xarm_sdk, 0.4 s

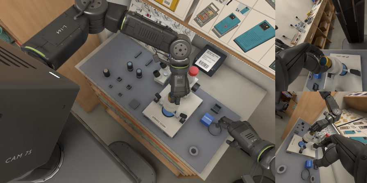R 407 -234 269, 9 24 -97, 36 90 26, 45, tips 12 11 104, 20 68 105, 5 68 105, -8 34 55, -18 33 50. L 426 -21 215, 4 2 -100, 71 71 4, 29, tips 13 -17 104, 20 -59 105, 5 -58 105, -8 -35 47, -18 -35 43. Base. Camera 144 -141 883, 28 32 -91, 68 -73 -5
right.set_servo_cartesian([407.0, -233.7, 268.6, 165.0, -0.2, 158.2])
right.set_gripper_position(471)
right.move_thumb(12.4, 10.8, 104.3)
right.move_index(20.0, 68.0, 105.2)
right.move_middle(5.3, 68.1, 105.0)
right.move_ring(-8.1, 34.1, 55.2)
right.move_little(-17.9, 32.8, 50.2)
left.set_servo_cartesian([426.2, -21.1, 214.9, 177.9, 0.8, 134.9])
left.set_gripper_position(302)
left.move_thumb(12.7, -17.3, 104.4)
left.move_index(20.0, -59.2, 105.3)
left.move_middle(4.6, -58.0, 105.0)
left.move_ring(-8.0, -35.1, 47.1)
left.move_little(-18.3, -35.4, 42.5)
base.move(0.0, 0.0, 0.0)

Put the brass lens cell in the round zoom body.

right.set_servo_cartesian([406.9, -233.3, 268.8, 165.0, -0.1, 158.2])
right.set_gripper_position(470)
right.move_thumb(12.1, 10.2, 104.2)
right.move_middle(5.3, 68.0, 105.0)
right.move_ring(-8.1, 34.2, 54.4)
right.move_little(-17.3, 32.9, 49.4)
left.set_servo_cartesian([426.5, -24.2, 209.3, 177.9, 1.1, 134.9])
left.set_gripper_position(147)
left.move_thumb(14.5, -38.2, 99.3)
left.move_index(18.8, -50.0, 103.1)
left.move_middle(4.6, -47.9, 101.2)
left.move_ring(-8.1, -34.6, 47.6)
left.move_little(-17.8, -34.7, 43.1)
